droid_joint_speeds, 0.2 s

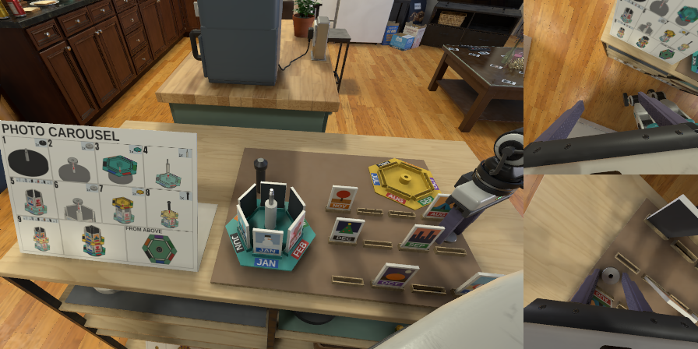R joints 95 106 -115 100 -95 70 -2, 260 -586 823, 0 0 -100, 5 100 0, 53. L joints -15 132 29 96 131 -93 23, 403 362 1175, 0 0 -100, 0 -100 0, 128. Torso joints 376. Base. Head -26 44. Camera 144 -36 1349, 65 -32 -69, -44 -90 0

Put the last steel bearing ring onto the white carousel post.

[0.00, 0.00, 0.00, 0.00, 0.00, 0.00, 0.00, 0.74, 0.00, 0.00, 0.00, 0.00, 0.00, 0.00, 0.00, 0.00, 0.000, 0.000, 0.000, 0.00, 0.00, 0.00]
